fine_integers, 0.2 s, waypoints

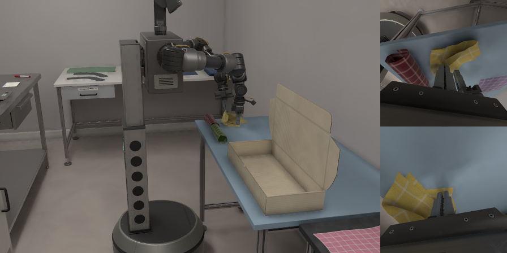R 512 70 21, -3 1 -100, -24 -97 0, 4. L 471 175 72, 6 -38 -92, 91 -37 21, 2. Base. Camera -221 -1989 776, 20 92 -34, 98 -21 -1
51221,6993,2104,-31131,3862,442,400,47052,17526,7229,23271,15078,-2299,166,0,0,0

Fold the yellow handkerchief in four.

51338,6934,2199,-31120,3862,751,3300,47065,17509,7210,23263,15086,-2300,0,19,0,-5
